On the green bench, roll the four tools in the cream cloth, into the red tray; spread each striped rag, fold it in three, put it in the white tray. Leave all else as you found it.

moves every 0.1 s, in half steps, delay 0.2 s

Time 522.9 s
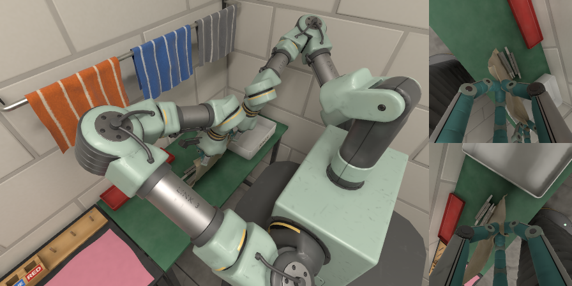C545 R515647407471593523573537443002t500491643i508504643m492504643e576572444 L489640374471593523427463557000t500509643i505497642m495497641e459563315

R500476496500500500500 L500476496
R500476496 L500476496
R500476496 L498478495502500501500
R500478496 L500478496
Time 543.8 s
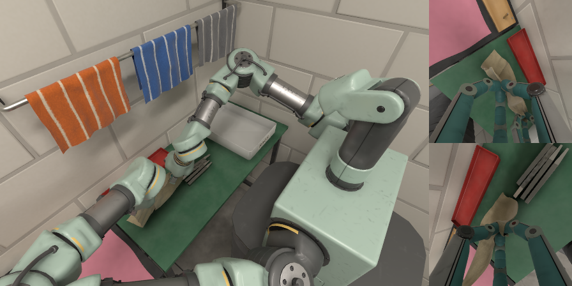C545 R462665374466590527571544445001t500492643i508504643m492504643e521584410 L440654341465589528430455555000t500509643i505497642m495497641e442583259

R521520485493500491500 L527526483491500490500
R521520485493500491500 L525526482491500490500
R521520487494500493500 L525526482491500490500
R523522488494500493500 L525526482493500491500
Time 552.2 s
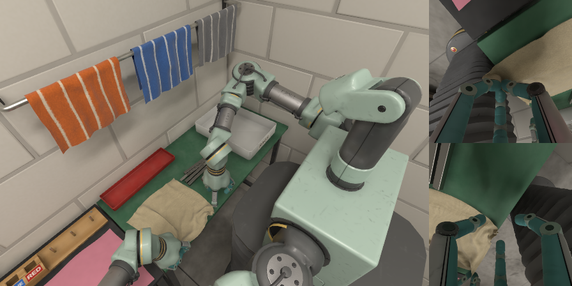C545 R499684365499600500579501438068t500457649i536521649m464521649e527600425 L469693318527593526423504564000t500509644i505497642m495497641e445611238

Rt500476496m475514496
Rt500485496
Rm495503498
hold
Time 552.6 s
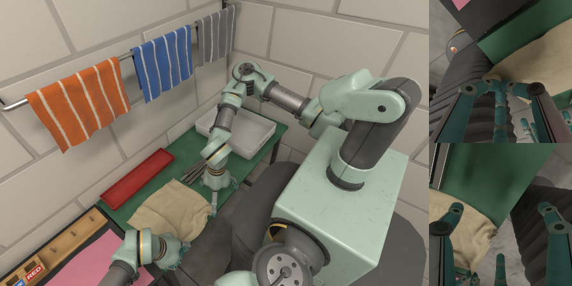C545 R499684365499600500579501438142t500421648i569540648m430540648e527600425 L469693318527593526423504564000t500509644i505497642m495497641e445611238

Rt500499500
R502498501t500507501i497498500m503498500
R500498504t500514501i490494500m510494500
R500496511t500512500m510494500
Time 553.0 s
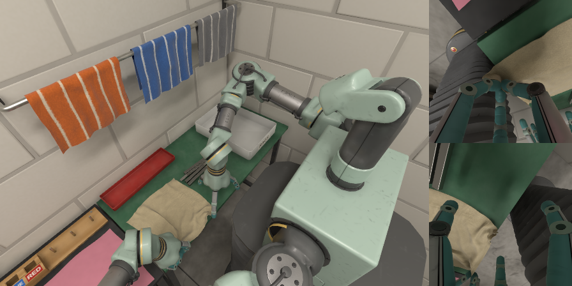C545 R499684365499600500579501438142t500420647i569540647m431540647e527600425 L469693318527593526423504564000t500509644i505497642m495497641e445611238

R497496516t500509499i492495499m509495499
R497494523t500506499i492495499m509495499
R495494528t500506500i491495500m509495500
R493494532t500506500i490495500m510494500
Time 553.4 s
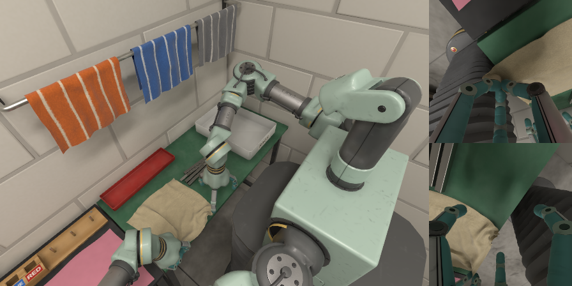C545 R498684367499600500579501438119t500432647i558533647m442533647e528600426 L469693318527593526423504564000t500509644i505497642m495497641e445611238

R490494533t500506500i490494500m511494500
R490496533t500507500i490495500m510494500
R490496533t500508500i490494500m510494500
R490496533t500508500i490494498m511494497
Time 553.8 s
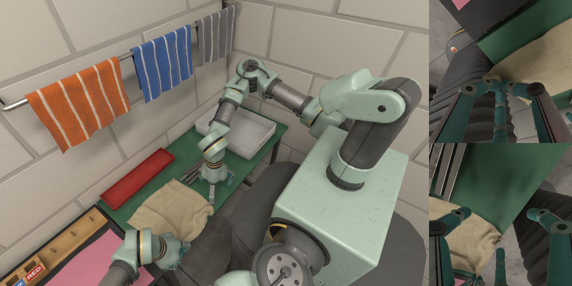C545 R496683374500600500579500438093t500441647i545526647m455526647e531599429 L469693318527593526423504564000t500509644i505497642m495497641e445611238

R489496532t500508500i490494494m510494493
R489496532t500508500i490494490m510494489
R487496531500500500500t500508500i489494488m510494489
R487496531t500512494i495497493m504498494
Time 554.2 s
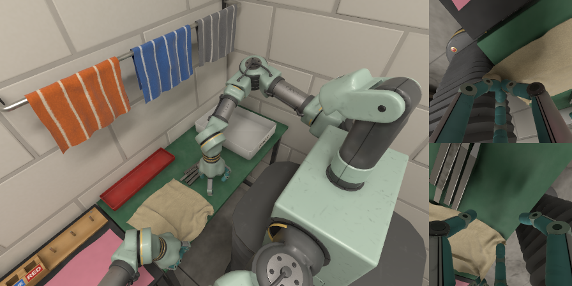C545 R494683379500600500579500438069t500450647i534520642m467519640e534599431 L469693318527593526423504564000t500509644i505497642m495497641e445611238

R488496529t500512491i497498495m504498496
R488498529t500511488i498499498
R488498529t500511492m503499498
R487498531t500512498i488493494m512493494
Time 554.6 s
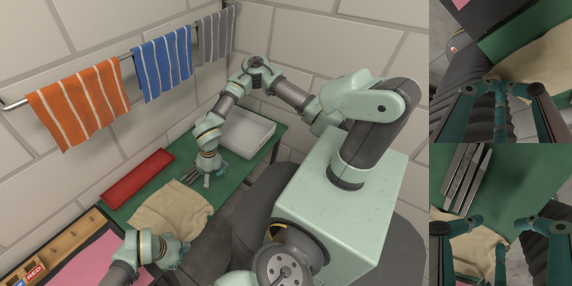C545 R491683384500600500579500438049t500465637i527516633m473515633e536598433 L469693318527593526423504564000t500509644i505497642m495497641e445611238

R487500531t500499501i499500500m501500500
R485502531t500499498m498501501
R486504529t500498497i503502502m496502502
R486504529t500501497i503501501m497502501
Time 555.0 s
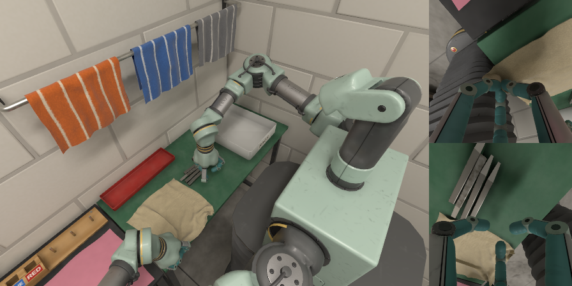C545 R489683389500600500579500438040t500469636i523514632m477513632e537599434 L469693318527593526423504564000t500509644i505497642m495497641e445611238

R486504529
R484506528
R485506526m499500500
R486506522
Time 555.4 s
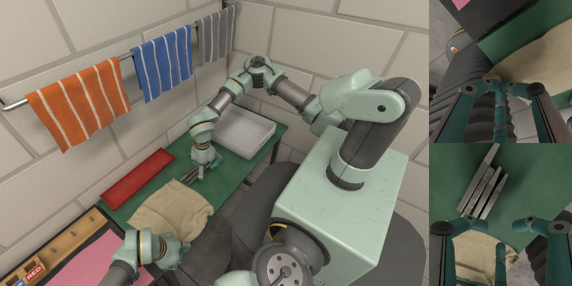C545 R485684395500600500579500438044t500470633i526515633m475515632e538600435 L469693318527593526423504564000t500509644i505497642m495497641e445611238

R490504519
R494504515
hold
R501500503
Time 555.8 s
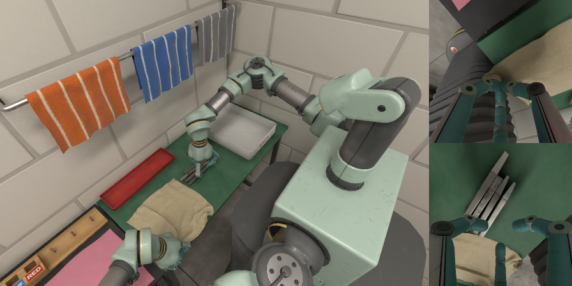C545 R483685398500600500579500438044t500470633i526515633m474515632e538601435 L469693318527593526423504564000t500509644i505497642m495497641e445611238

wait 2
R503500499t500496503i506504505m494503505
R501502498498500499500t500495504
R501504498m495503505
R502506496499500497500
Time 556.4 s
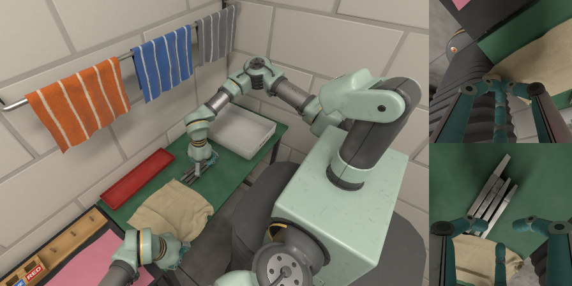C545 R483686398500600500579500438049t500468634i528516635m472516635e538601435 L469693318527593526423504564000t500509644i505497642m495497641e445611238

R500508496499500497500
R500512496497500497500
R500512496497500497500
R500512496497500497500
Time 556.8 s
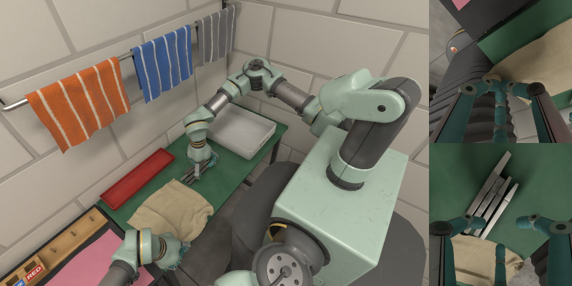C545 R482687397501600499579498438056t500465637i532518638m468518638e536603434 L469693318527593526423504564000t500509644i505497642m495497641e445611238

R500510496
R502510496499500497500
R502508496498500499500
R502506496498500499500
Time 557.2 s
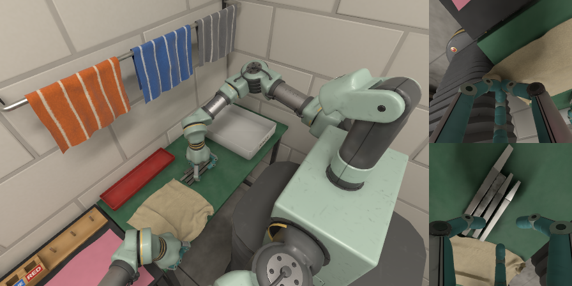C545 R482690396503600498578496438056t500465637i532518638m468518638e535605433 L469693318527593526423504564000t500509644i505497642m495497641e445611238

hold
hold
hold
hold
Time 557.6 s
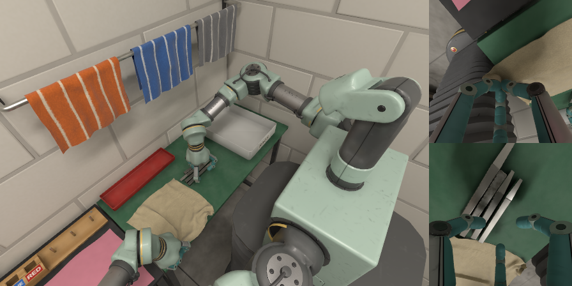C545 R482691396504600497578495438056t500465637i532518638m468518638e535606433 L469693318527593526423504564000t500509644i505497642m495497641e445611238

R504500502
R504502502
R504504502
R502504501
R502504501
R503504499
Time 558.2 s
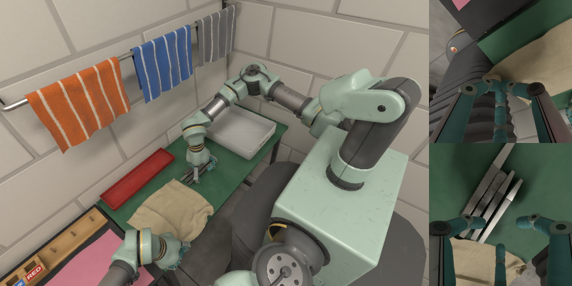C545 R482692396504600497578495438056t500465637i532518638m468518638e535606433 L469693318527593526423504564000t500509644i505497642m495497641e445611238

R504504500
R504504500
R504504502
R502504501
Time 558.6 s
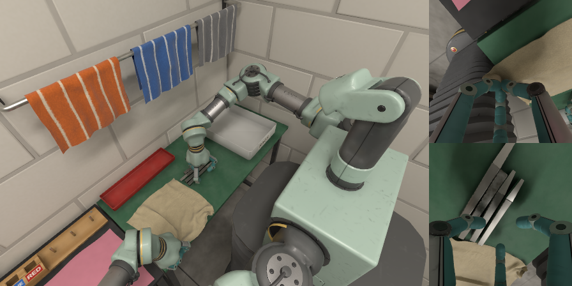C545 R482693396504600497578495438056t500465637i532518638m468518638e535607433 L469693318527593526423504564000t500509644i505497642m495497641e445611238

R502504501
R502504501
hold
hold
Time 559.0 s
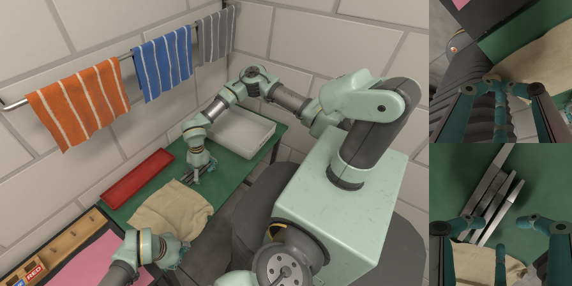C545 R482694396504600497578495438056t500465637i532518638m468518638e535608433 L469693318527593526423504564000t500509644i505497642m495497641e445611238

R503498499
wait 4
R504498500
R508500497
R510502496
R512502497
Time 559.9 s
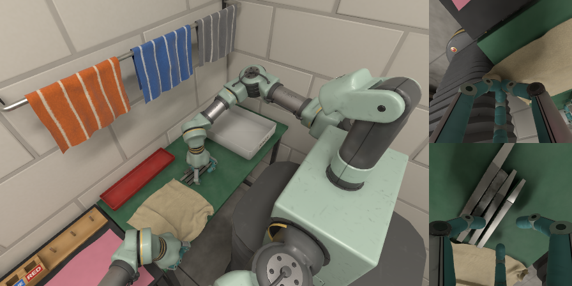C545 R482695396504600497578495438056t500465637i532518638m468518638e535608433 L469693318527593526423504564000t500509644i505497642m495497641e445611238

R510502496
R510500496
R510502496
R510502496
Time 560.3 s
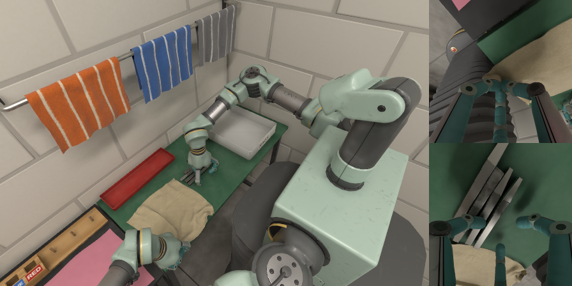C545 R483695395504600497578495438056t500465637i532518638m468518638e535608434 L469693318527593526423504564000t500509644i505497642m495497641e445611238

R510502496t500499500
R511502494
R511500494
R510500496t500499501
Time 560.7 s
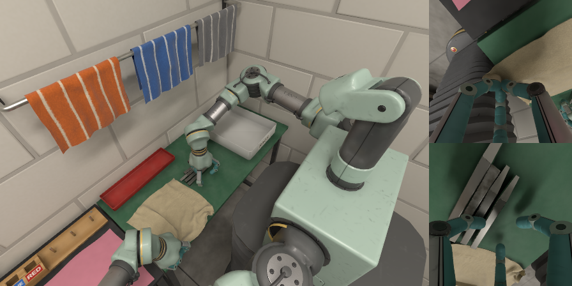C545 R485696394504600497578495438056t500465636i532518638m468518638e535608434 L469693318527593526423504564000t500509644i505497642m495497641e445611238

R510498496t500498501
R512500497t500499501
R513500495
R513500495t500501501
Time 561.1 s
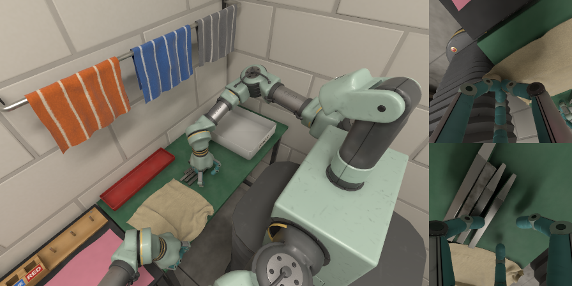C545 R486696394503600497579495438058t500463637i532518638m468518638e536608434 L469693318527593526423504564000t500509644i505497642m495497641e445611238

R513500495
R513500495t500502501
R512500497t500502500
R512500497t500502500
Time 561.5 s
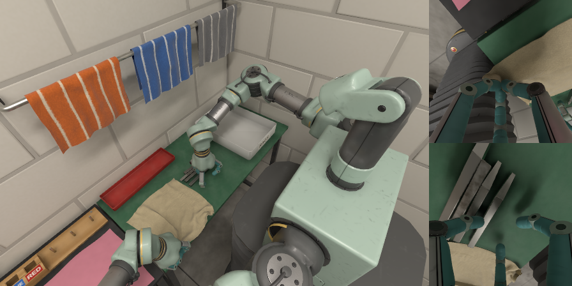C545 R487696393503600497579496438058t500463637i532518638m468518638e536608435 L469693318527593526423504564000t500509644i505497642m495497641e445611238

R512500497t500502500
R513500495
R511500494
R510500496
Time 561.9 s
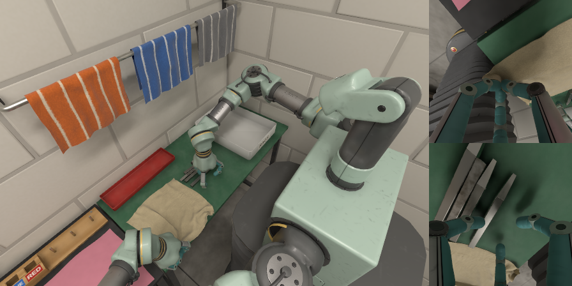C545 R489696392504600497578495438057t500464637i532518638m468518638e537608435 L469693318527593526423504564000t500509644i505497642m495497641e445611238

R508500497t500501501
hold
hold
hold
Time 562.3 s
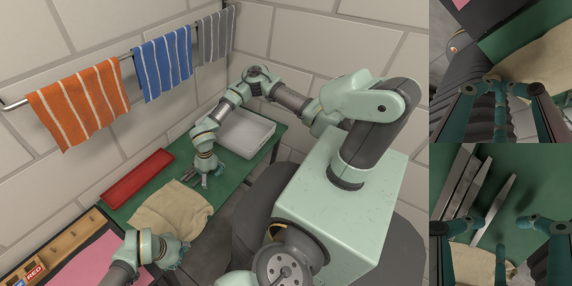C545 R489696392503600497578496438057t500464638i532518638m468518638e537608435 L469693318527593526423504564000t500509644i505497642m495497641e445611238

R504496500
R504494500499500497500
R501492503
R495490507
R485490511t500499500
R476492516
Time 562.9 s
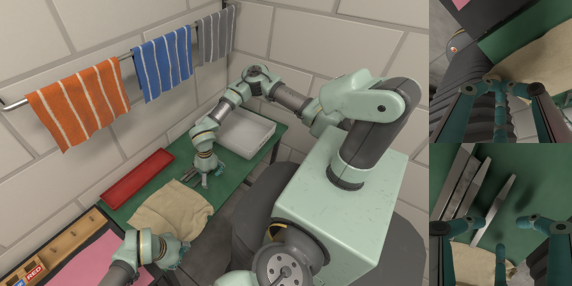C545 R489695392505600497578494438056t500465638i532518638m468518638e537608435 L469693318527593526423504564000t500509644i505497642m495497641e445611238

R471496518
R473498517
R479502513
R487502510
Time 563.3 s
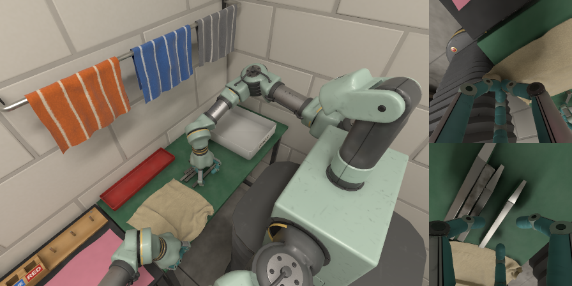C545 R484694395505600497578494438057t500464638i532518638m468518638e535608434 L469693318527593526423504564000t500509644i505497642m495497641e445611238

R493502506500500500500
hold
hold
hold
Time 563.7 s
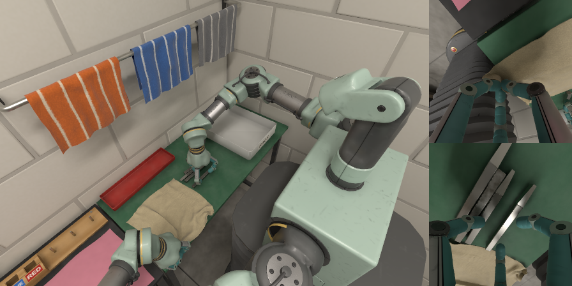C545 R482695396505600497578494438057t500464638i532518638m468518638e534608433 L469693318527593526423504564000t500509644i505497642m495497641e445611238

Rt500499500
R503500499
R503502499
R503504499t500499500
R504504502
R502498501
hold
R504496500
hold
Rt500498501
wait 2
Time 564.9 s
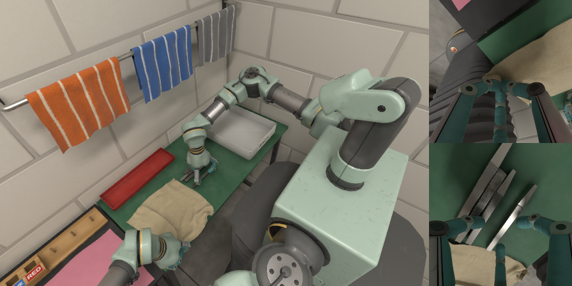C545 R482695396505600497578494438058t500463638i532518638m468518638e534608433 L469693318527593526423504564000t500509644i505497642m495497641e445611238

R504500500
R508500497
R510500496t500500501
R511500494
R511500494
R511500494t500501500
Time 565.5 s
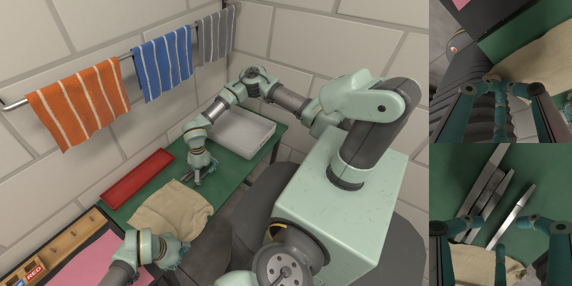C545 R483695395505600497578494438058t500462638i532518638m468518638e535608433 L469693318527593526423504564000t500509644i505497642m495497641e445611238

R511500494
R511500494
R511500494
R511498494
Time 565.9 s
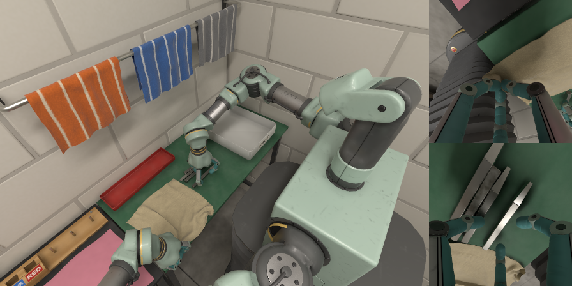C545 R484695395505600497578494438057t500463638i532518638m468518638e535608434 L469693318527593526423504564000t500509644i505497642m495497641e445611238

R511498494
R511500494
R510500496
R510502496
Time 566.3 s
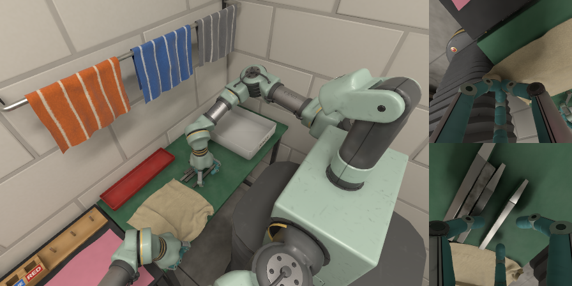C545 R486695393505600497578494438057t500463638i532518638m468518638e535608434 L469693318527593526423504564000t500509644i505497642m495497641e445611238

R510502496
R511502494
R511502494
R511502494
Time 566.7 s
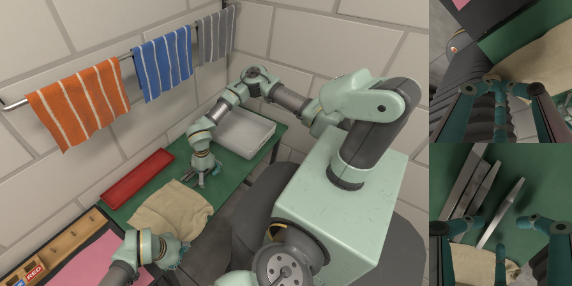C545 R487696393505600497578494438057t500463638i532518638m468518638e536609434 L469693318527593526423504564000t500509644i505497642m495497641e445611238

R510502496
R510502496
R510502496
R511502494
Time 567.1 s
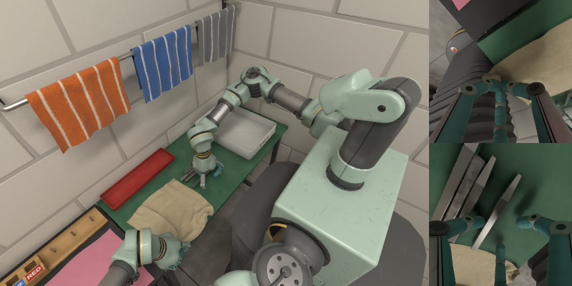C545 R489697392505600497578494438057t500463638i532518638m468518638e536609434 L469693318527593526423504564000t500509644i505497642m495497641e445611238

R511502494
R511500494t500500499
hold
Rt500501499
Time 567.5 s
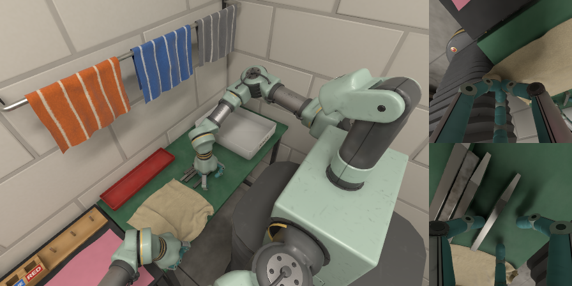C545 R490697391505600497578494438057t500463638i532518638m468518638e536610435 L469693318527593526423504564000t500509644i505497642m495497641e445611238

hold
Rt500501500
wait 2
R502490501
R502482501498502499500
R501472503496504498500
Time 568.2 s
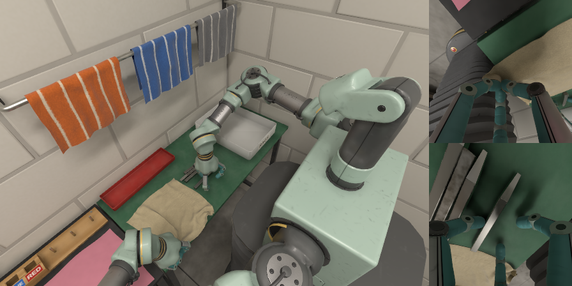C545 R490697390505600496578494438057t500464638i532518638m468518638e536610435 L469693318527593526423504564000t500509644i505497642m495497641e445611238

R501468507494506498500
R501472513494508498500
R501480522495510496500
R503486534495510496500
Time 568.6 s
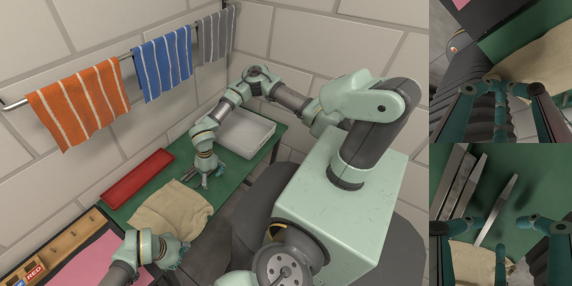C545 R490693391506600494577492436057t500464638i532518638m468518638e538607436 L469693318527593526423504564000t500509644i505497642m495497641e445611238

R506488544493512495500
R507490551493510495500
R509492556494510493500
R512494559496510494500
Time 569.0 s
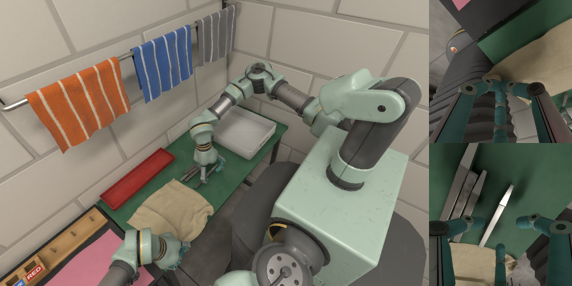C545 R491691398508599490572487432057t500464638i532518638m468518638e542607439 L469693318527593526423504564000t500509644i505497642m495497641e445611238

R515496558496510494500
R515496556495510496500
R515498552495510496500
R517502548495512496500
